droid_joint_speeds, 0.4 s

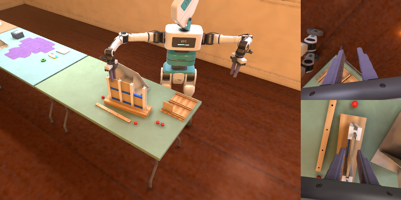R joints 111 73 -111 67 96 -93 -76, 448 -589 268, 0 0 -100, -93 36 0, 30. L joints 117 69 -98 97 102 -105 -38, 430 399 362, 0 0 -100, 92 40 0, 32. Torso joints 396. Base. Camera 1883 -180 1334, -75 -5 -66, -7 100 1

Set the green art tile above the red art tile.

[0.04, -0.01, 0.03, -0.01, -0.01, -0.07, 0.00, 0.77, 0.00, 0.00, 0.00, 0.00, 0.00, 0.00, 0.00, 0.75, 0.000, 0.000, 0.000, 0.000]
